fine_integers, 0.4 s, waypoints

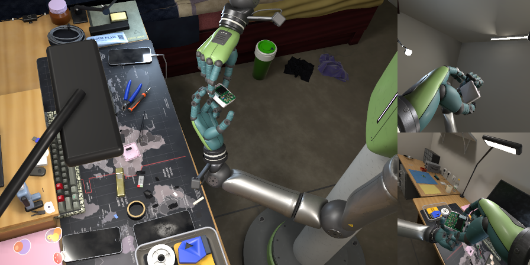R 486 76 343, -11 38 -92, 35 88 33, 27, tips 17 18 124, 16 75 125, 6 45 63, -10 42 56, -22 41 51. L 480 93 306, -29 -23 93, -90 41 -18, 70, tips 15 -5 125, 24 -90 126, 6 -89 125, -10 -41 66, -21 -39 59. Camera 396 734 1144, 10 -54 -83, -96 -28 7
48641,7610,34310,-4893,-28784,-5457,2716,1661,1779,12431,1554,7527,12540,650,4464,6283,-989,4238,5614,-2163,4147,5113,48036,9305,30571,309,-3947,11592,6951,1472,-473,12466,2374,-8973,12559,643,-8876,12549,-999,-4052,6603,-2147,-3888,5913

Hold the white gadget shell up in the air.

48652,7597,34301,-5017,-28763,-5455,1268,1841,4677,11628,1880,4603,11716,649,4414,6348,-999,4259,5582,-2087,4061,5191,47418,8938,32420,419,-3925,11483,6765,1516,-506,12472,2439,-8811,12559,641,-8790,12514,-996,-4037,6668,-2108,-3924,5979
